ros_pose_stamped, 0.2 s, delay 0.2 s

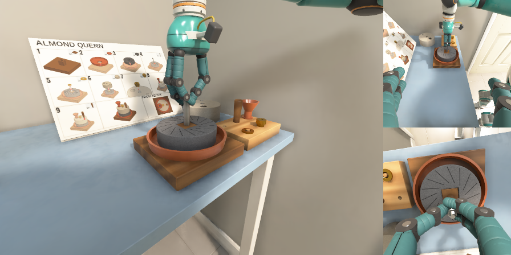R 488 -225 930, 0 0 -100, -8 100 0, 0, tips 0 -6 144, 12 2 144, -12 12 147. L 454 142 1131, 7 -83 -56, -100 -8 0, 126, tips 0 75 145, 12 -74 147, -12 -74 147. Base. Head -31 22. Camera 182 -48 1004, 80 -48 -37, -51 -86 0
right_pose: {position: {x: 0.4876, y: -0.2253, z: 0.9304}, orientation: {x: -0.041, y: 0.999, z: 0.001, w: 0.002}}
right_gripper: {position: 0.0000}
right_thumb: {thumb_x: 0.0000, thumb_y: -0.0060, thumb_z: 0.1442}
right_index: {index_x: 0.0115, index_y: 0.0018, index_z: 0.1441}
right_middle: {middle_x: -0.0115, middle_y: 0.0121, middle_z: 0.1470}
left_pose: {position: {x: 0.4543, y: 0.1424, z: 1.1315}, orientation: {x: 0.649, y: -0.599, z: 0.346, w: 0.318}}
left_gripper: {position: 0.1261}
left_thumb: {thumb_x: 0.0000, thumb_y: 0.0751, thumb_z: 0.1454}
left_index: {index_x: 0.0115, index_y: -0.0741, index_z: 0.1465}
left_middle: {middle_x: -0.0115, middle_y: -0.0741, middle_z: 0.1465}
base: {forward: 0.0000, left: 0.0000, turn_left: 0.000}
head: {pan: -0.540, tilt: 0.382}

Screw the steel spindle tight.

right_pose: {position: {x: 0.4836, y: -0.2235, z: 0.9314}, orientation: {x: 0.413, y: 0.911, z: 0.000, w: 0.003}}
right_thumb: {thumb_x: 0.0000, thumb_y: 0.0066, thumb_z: 0.1376}
right_index: {index_x: 0.0115, index_y: -0.0044, index_z: 0.1408}
right_middle: {middle_x: -0.0115, middle_y: -0.0025, middle_z: 0.1416}
left_pose: {position: {x: 0.4544, y: 0.1426, z: 1.1313}, orientation: {x: 0.649, y: -0.599, z: 0.346, w: 0.318}}
base: {forward: -0.0001, left: -0.0001, turn_left: 0.000}
